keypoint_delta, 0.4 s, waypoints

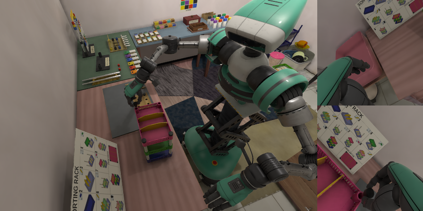R -147 628 558, 0 100 0, -86 0 -50, 9, tips 15 30 124, 15 62 126, 7 45 63, -10 43 56, -22 42 50. L 203 672 146, 0 100 1, 94 0 34, 96, tips 15 12 123, 21 -106 124, 4 -106 125, -13 -107 122, -28 -104 102. Base. Camera 907, -3 76 65, 100 4 0

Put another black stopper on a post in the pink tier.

R500505500492501495507501504t501510497i502490498m500500500r500500500l501499501 L500500501 B500500500
